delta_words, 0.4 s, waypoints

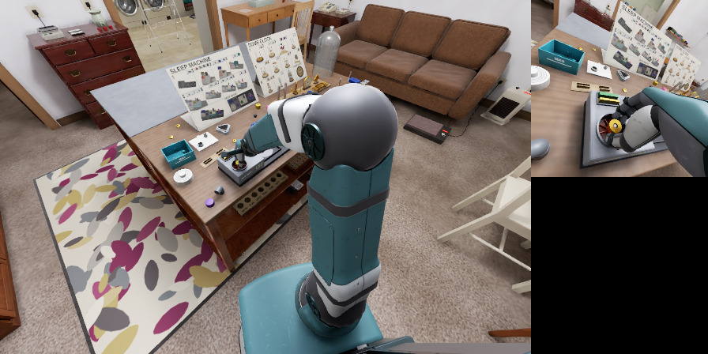R -100 568 540, -20 98 -3, -18 -1 98, 28, tips 16 26 124, 24 69 125, 7 69 125. Base. Head -13 51. Camera 652, 0 77 64, 100 0 0

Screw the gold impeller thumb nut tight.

R left 3 down 1 near 1 tipaway 12 ccw 34 tipright 22 open 1t499497500i500500500m500499501 B500500500
